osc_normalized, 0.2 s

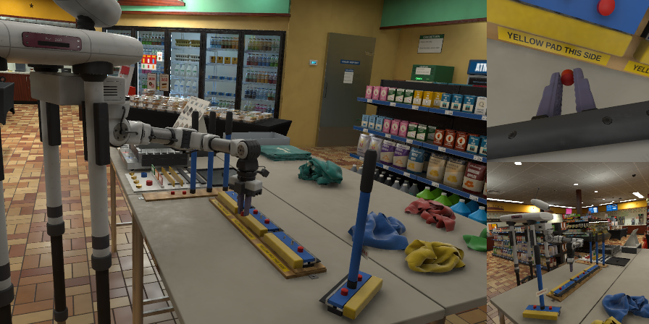R 564 -326 90, -1 1 -100, 5 -100 -2, 17. Base. Camera -419 -1160 583, 73 64 -24, 66 -74 6

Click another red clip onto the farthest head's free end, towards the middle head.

[0.010, -0.305, -0.005, 0.003, -0.003, 0.020, 1.00, 0.000, 0.000, 0.000]
